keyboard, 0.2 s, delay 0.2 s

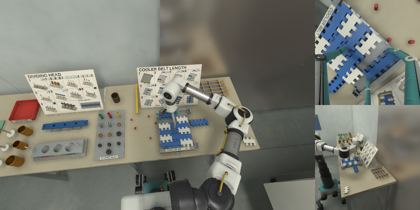R 80 952 420, 5 99 -14, -31 14 94, 137, tips 0 -78 199, 63 40 200, -62 39 201. Base. Head -6 60. Camera 993, 0 87 49, 100 0 0

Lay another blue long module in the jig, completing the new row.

> z4 index 5 0 0 middle -6 0 -1
